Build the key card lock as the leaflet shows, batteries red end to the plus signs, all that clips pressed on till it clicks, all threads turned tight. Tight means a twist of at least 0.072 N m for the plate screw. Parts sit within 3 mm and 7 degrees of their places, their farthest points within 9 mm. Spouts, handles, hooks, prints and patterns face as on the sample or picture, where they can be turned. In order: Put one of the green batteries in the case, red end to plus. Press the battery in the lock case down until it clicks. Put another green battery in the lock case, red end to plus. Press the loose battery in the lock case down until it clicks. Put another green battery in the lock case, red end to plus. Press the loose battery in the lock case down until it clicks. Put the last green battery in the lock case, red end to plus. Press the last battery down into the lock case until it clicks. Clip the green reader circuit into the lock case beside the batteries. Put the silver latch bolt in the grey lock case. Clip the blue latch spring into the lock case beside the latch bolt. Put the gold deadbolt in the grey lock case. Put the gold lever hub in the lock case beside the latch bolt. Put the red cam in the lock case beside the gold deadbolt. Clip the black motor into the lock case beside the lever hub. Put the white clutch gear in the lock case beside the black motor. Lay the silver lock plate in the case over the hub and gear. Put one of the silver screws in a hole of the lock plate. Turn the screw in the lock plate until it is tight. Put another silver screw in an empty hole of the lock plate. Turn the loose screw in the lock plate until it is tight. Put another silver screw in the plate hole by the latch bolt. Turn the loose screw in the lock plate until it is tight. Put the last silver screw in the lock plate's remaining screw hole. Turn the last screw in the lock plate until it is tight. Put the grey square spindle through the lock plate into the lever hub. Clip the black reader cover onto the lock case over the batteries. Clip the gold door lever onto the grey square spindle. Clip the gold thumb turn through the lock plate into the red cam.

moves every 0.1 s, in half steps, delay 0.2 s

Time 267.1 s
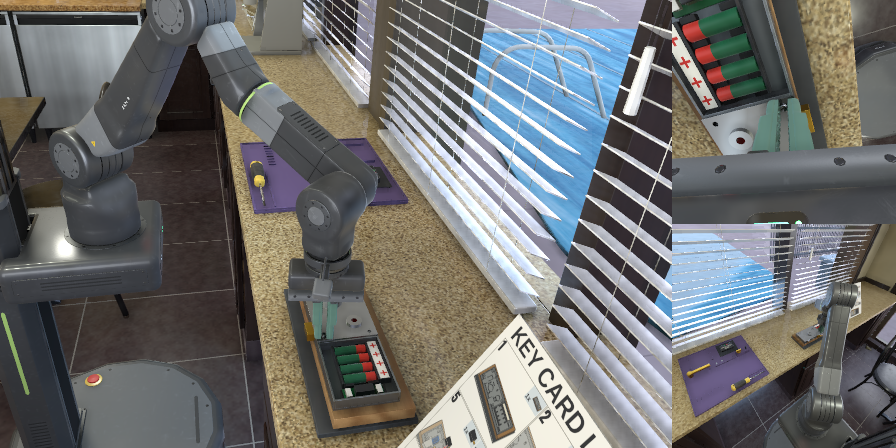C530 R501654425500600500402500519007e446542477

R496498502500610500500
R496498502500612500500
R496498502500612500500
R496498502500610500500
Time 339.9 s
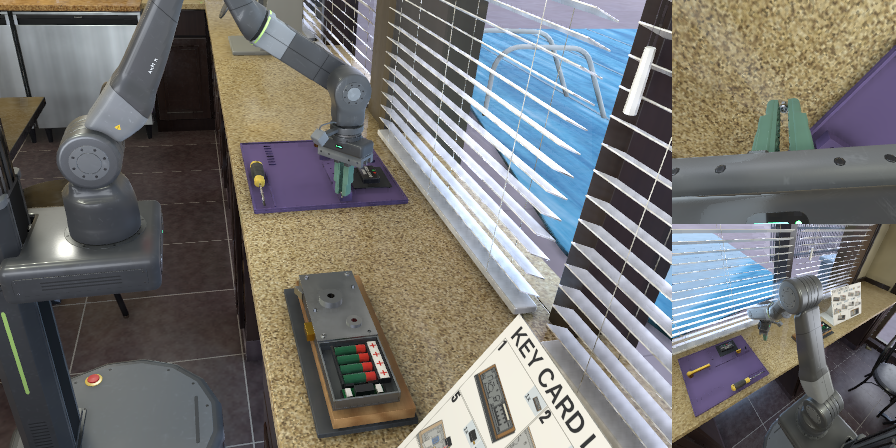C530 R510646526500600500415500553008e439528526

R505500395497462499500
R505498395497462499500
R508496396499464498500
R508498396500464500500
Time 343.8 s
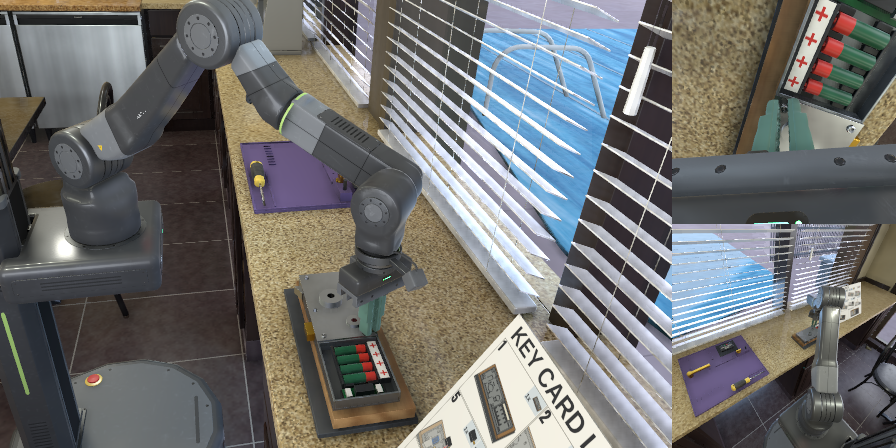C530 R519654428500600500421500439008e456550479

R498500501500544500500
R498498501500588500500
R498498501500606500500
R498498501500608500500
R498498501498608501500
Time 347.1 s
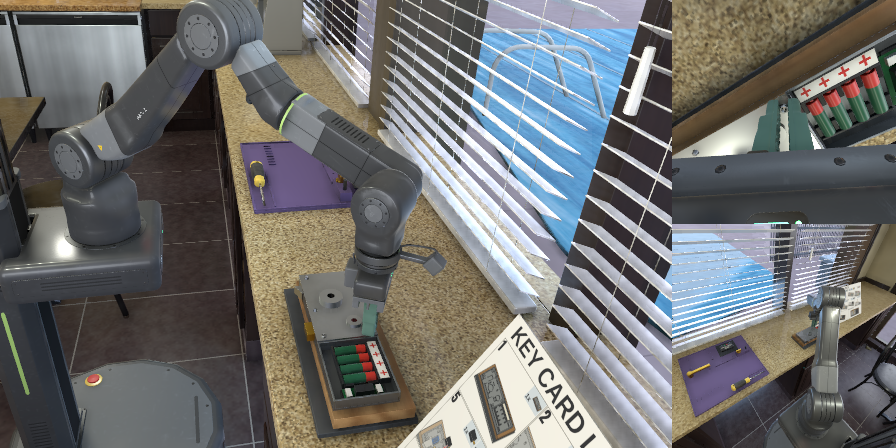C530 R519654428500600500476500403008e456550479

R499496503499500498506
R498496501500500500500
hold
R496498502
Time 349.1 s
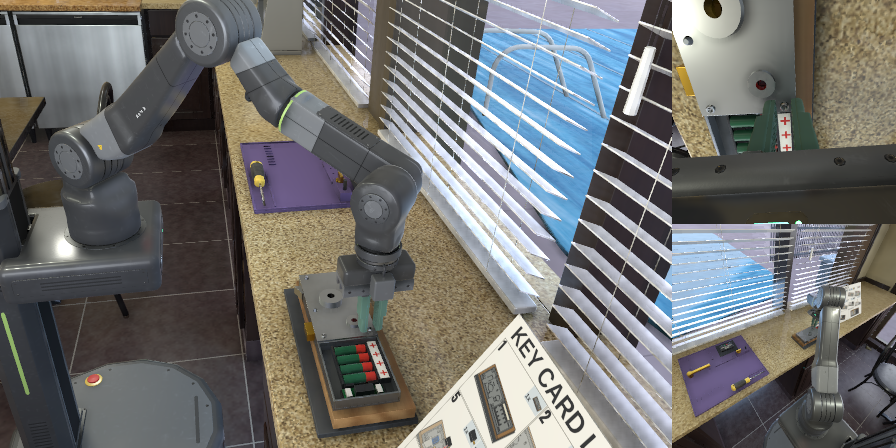C530 R519653428500600500594500533014e456549479

R498498501500396500500
R497498504500398500500
R496498502500398500500
R498498501500396500500
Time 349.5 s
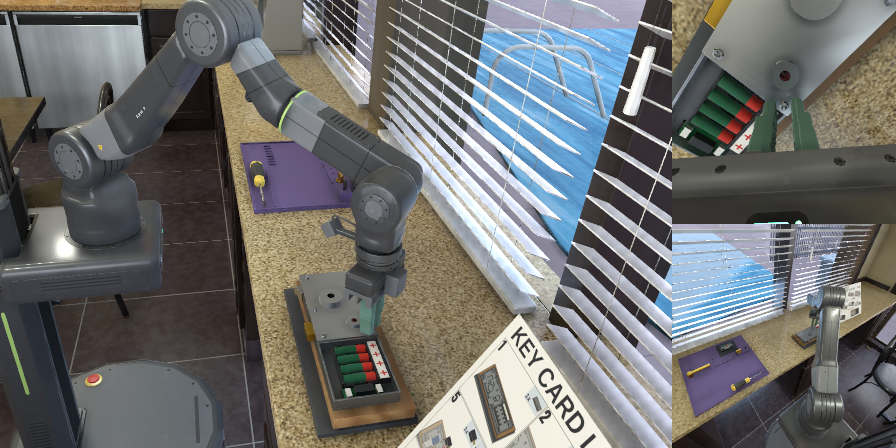C530 R519653428500600500536500593014e456549479

R498498501500396500500
R498498501500396500500
R496498502500396500500
R498498501500396500500
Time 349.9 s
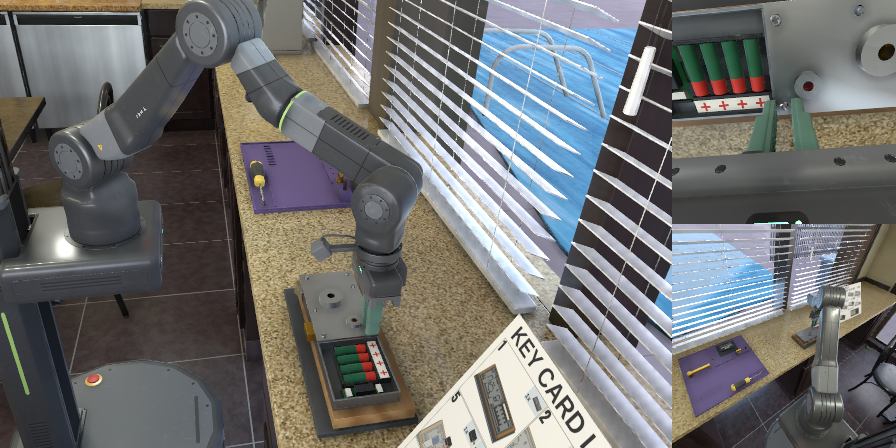C530 R519653428500600500460500592014e456550479

R498496501500396500500
R498498501500396500500
R497498504499396498500
R497498504499396498500
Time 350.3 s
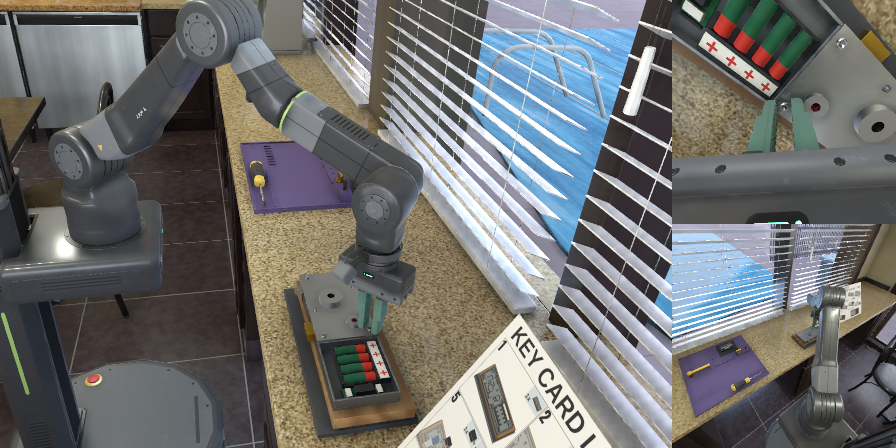C530 R519653428499600500407499538014e456550479

R498496501500396500500
R498498501500396500500
R498498501500396500500
R496498502500404500500
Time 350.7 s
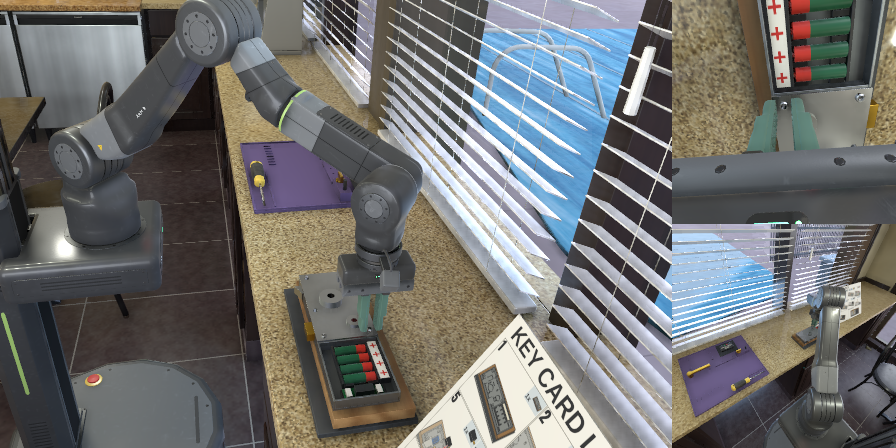C530 R519653428500600500408500462014e456549479

R498502501500440500500
R498504501500478500500
R498502501
R496500502
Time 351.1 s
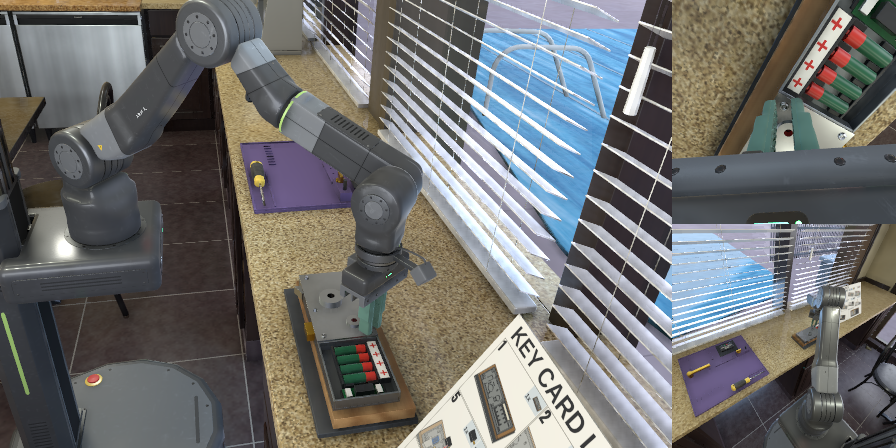C530 R519653428500600500435500424014e456550479

hold
hold
R498498501500502500486
R498498501500512500500
R498498501500550500500
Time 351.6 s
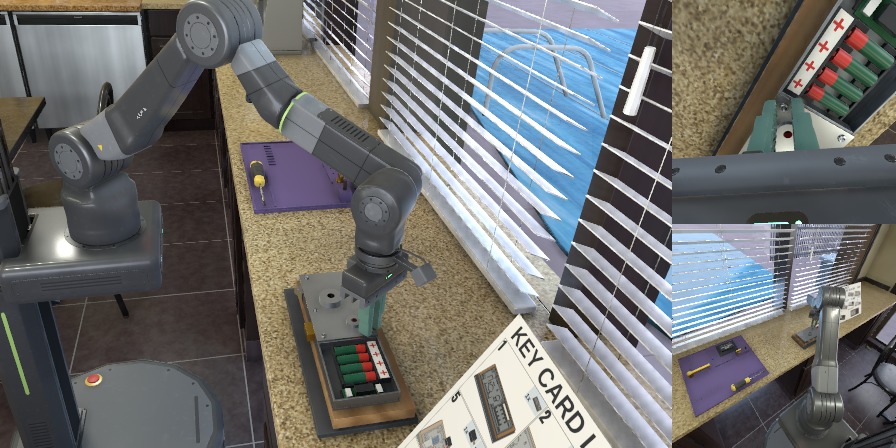C530 R519654428500600500434500425014e456550479

R498498501499588498500
R498498501499606498500
R498498501500610500500
R498498501500612500500
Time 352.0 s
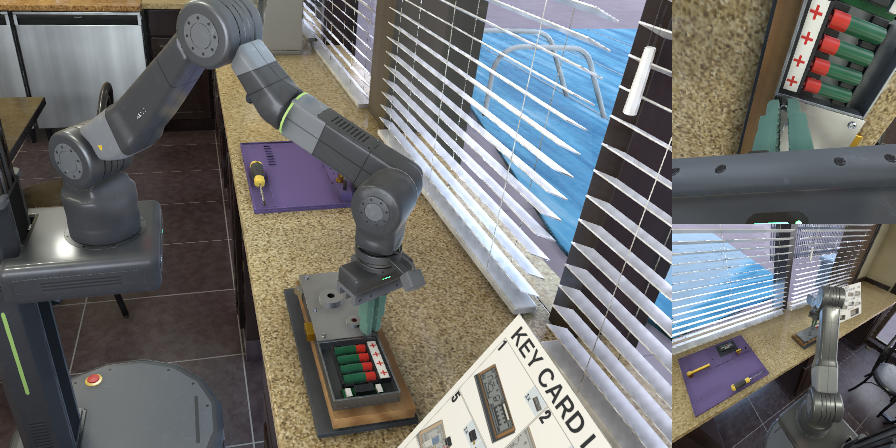C530 R519654428500600500408500461007e456550479

R498498501500612500500
R498498501500612500500
R498498501500610500500
R498498501500610500500
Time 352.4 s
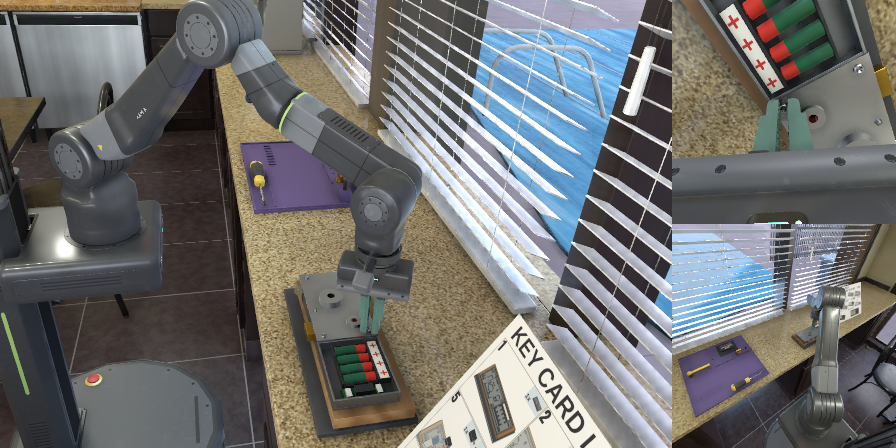C530 R519654428500600500405500532007e456550479

R496498502500612500500
R496498502500612500500
R496498502500610500500
R496498502500610500500
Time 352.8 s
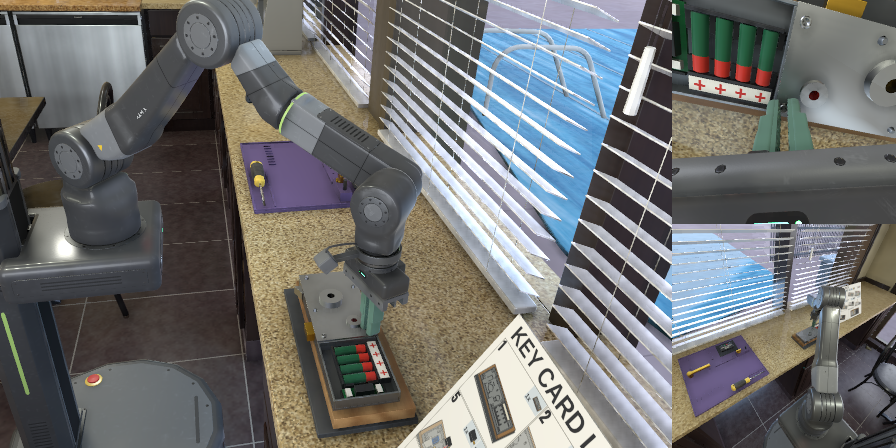C530 R519654428500600500469500595007e456550479

R496498502500612500500
R496498502500612500500
R496498502500610500500
R496498502500610500500
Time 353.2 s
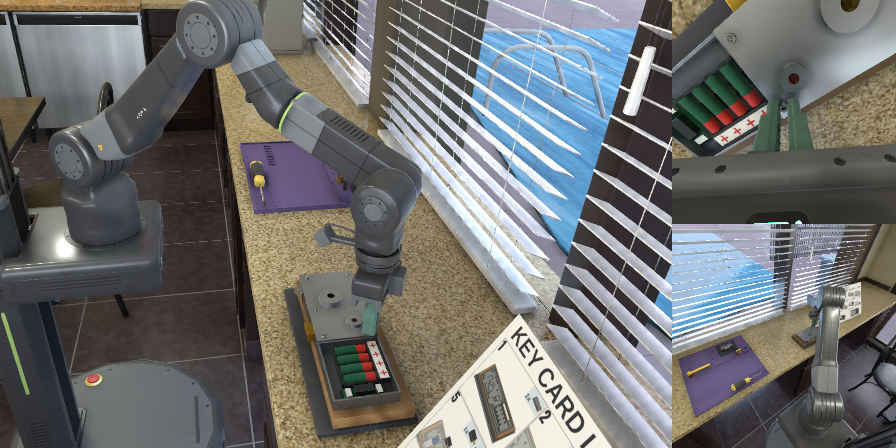C530 R519654428500600500549500587007e456550479

R497498504500612500500
R497498504500612500500
R497498504500610500500
R498498501500610500500
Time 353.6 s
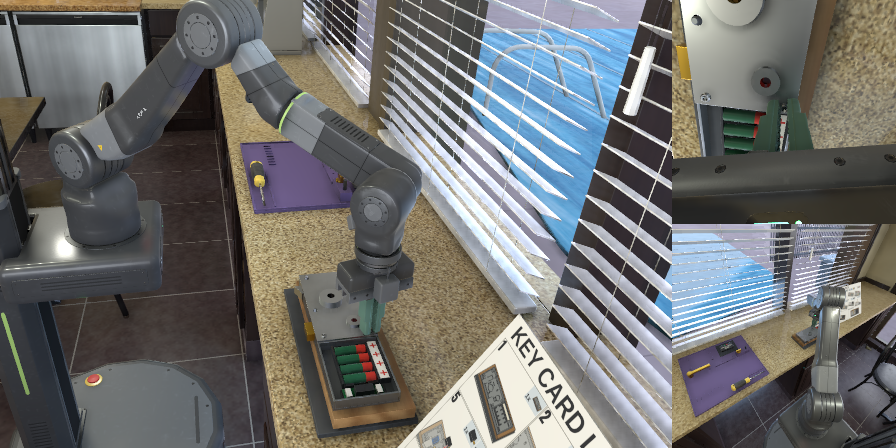C530 R519654428500600500595500532007e456550479

R498498501502610499500
R498498501502612499500
R498498501500612500500
R498498501498610501500
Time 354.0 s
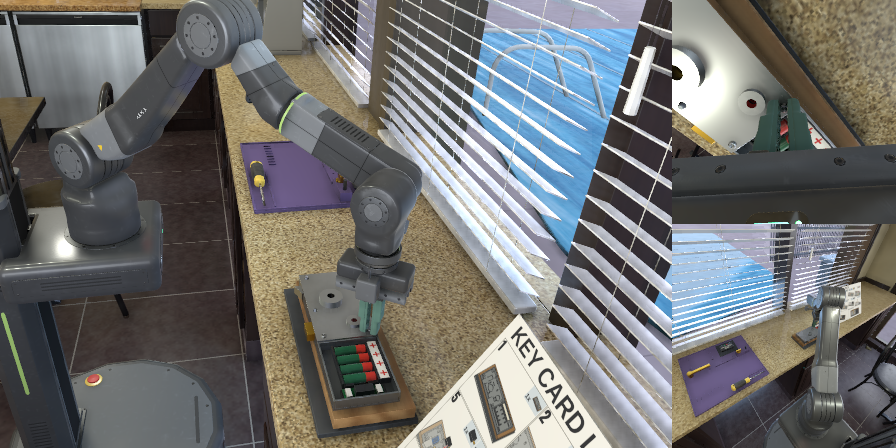C530 R519654428500600500588500453007e456550479

R498498501500610500500
R498498501500612500500
R498498501500604500500
R498498501500564500500
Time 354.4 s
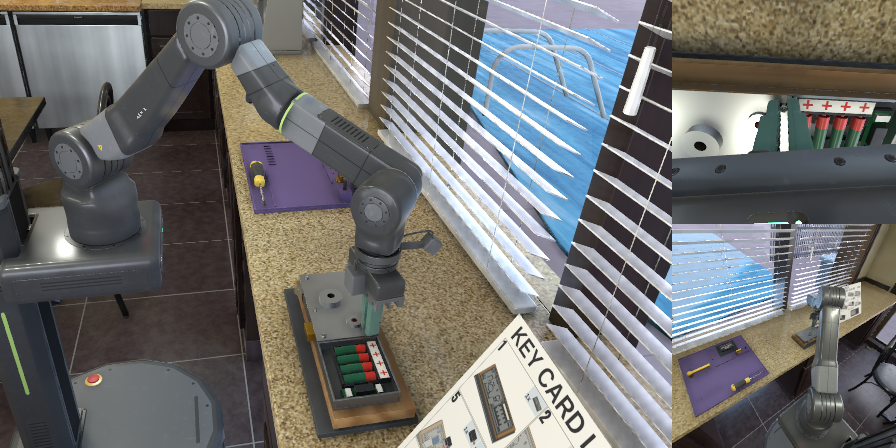C530 R519654428500600500514500401007e456550479

R498498501499524498500
hold
R498498501500500500500
hold
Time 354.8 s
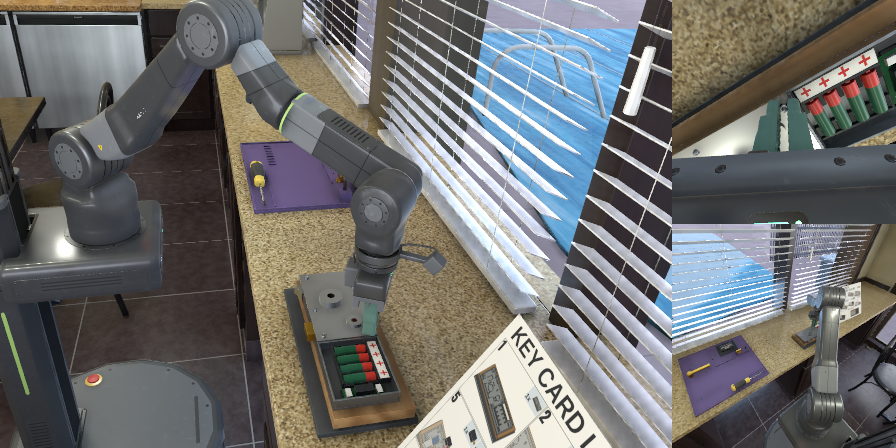C530 R519654428500600500475500403007e456550479

hold
R498498501500500500510
R498498501500500500507
hold
hold
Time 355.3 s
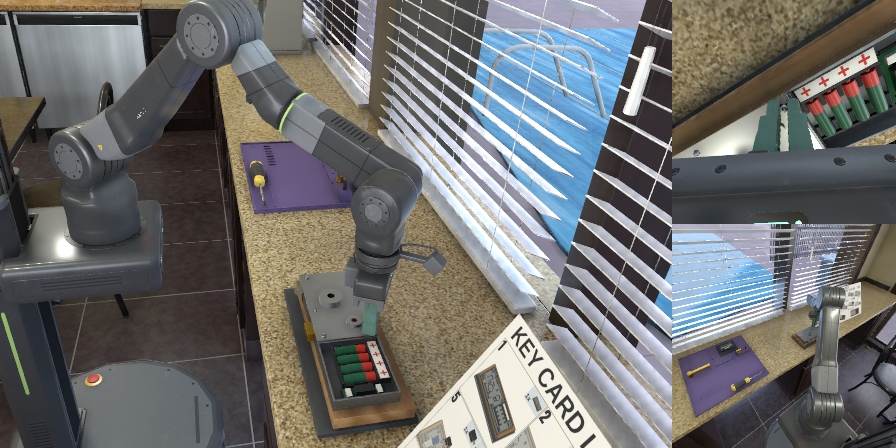C530 R519654428500600500475500403007e456550479

hold
R496492502
R496490502499492498500
R496492502499456498500
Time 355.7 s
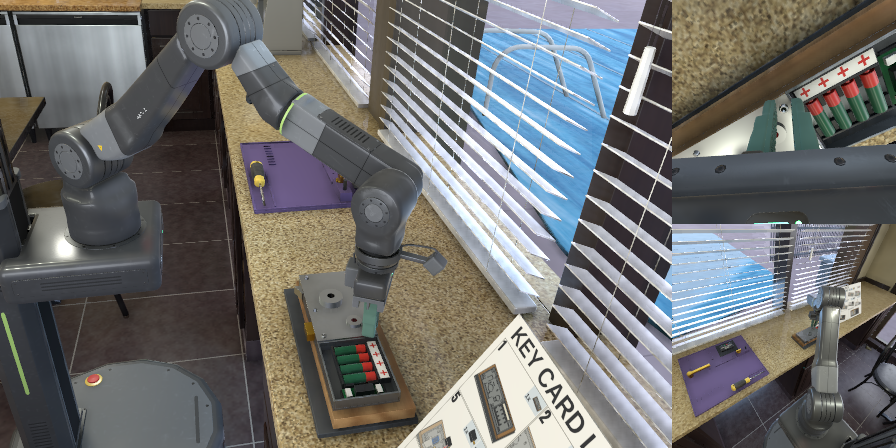C530 R519654428500600500475500403014e456550479

R498496501500418500500
R499498503500400500500
R499498503500398500500
R496496502500396500500
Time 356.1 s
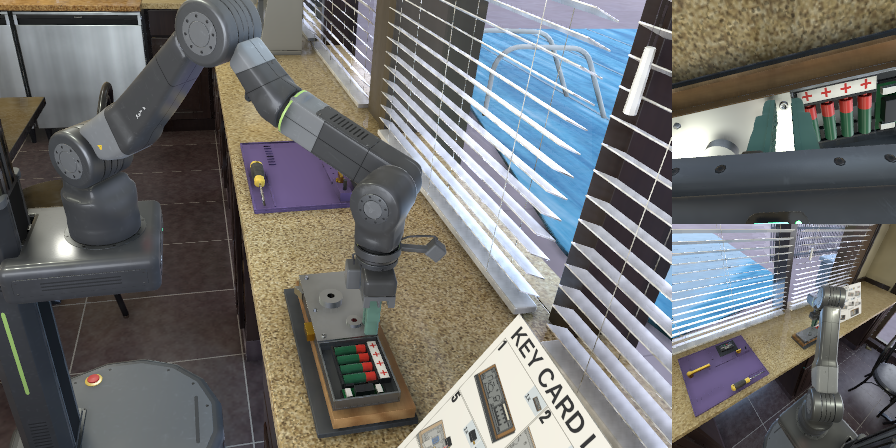C530 R519653428500600500525500403014e456549479

R496496502500396500500
R498498501500396500500
R498498501500396500500
R498498501500396500500
